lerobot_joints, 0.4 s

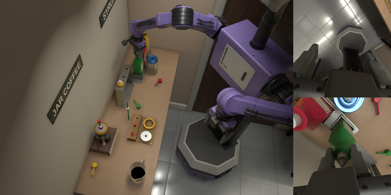R joints 126 -8 -49 108 74 -60 108, 414 -482 207, 0 0 -100, -24 97 0, 34. L joints 156 51 44 118 96 102 -163, 409 223 410, 0 0 -100, 0 -100 0, 94. Torso joints 822. Base. Camera 872 484 1280, -27 -50 -82, -89 46 1
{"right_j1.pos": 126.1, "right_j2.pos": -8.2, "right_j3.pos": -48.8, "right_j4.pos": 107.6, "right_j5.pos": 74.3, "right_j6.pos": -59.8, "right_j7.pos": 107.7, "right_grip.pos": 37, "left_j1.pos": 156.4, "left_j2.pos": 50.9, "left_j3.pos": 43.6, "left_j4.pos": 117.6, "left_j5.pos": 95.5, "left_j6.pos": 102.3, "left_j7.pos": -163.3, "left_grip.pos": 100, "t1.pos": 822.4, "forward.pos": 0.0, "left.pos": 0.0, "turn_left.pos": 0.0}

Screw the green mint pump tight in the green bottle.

{"right_j1.pos": 124.3, "right_j2.pos": -9.6, "right_j3.pos": -50.4, "right_j4.pos": 107.4, "right_j5.pos": 77.2, "right_j6.pos": -62.0, "right_j7.pos": 143.0, "right_grip.pos": 30, "left_j1.pos": 156.5, "left_j2.pos": 51.0, "left_j3.pos": 43.6, "left_j4.pos": 117.7, "left_j5.pos": 95.5, "left_j6.pos": 102.4, "left_j7.pos": -163.4, "left_grip.pos": 100, "t1.pos": 821.9, "forward.pos": 0.0, "left.pos": 0.0, "turn_left.pos": 0.0}
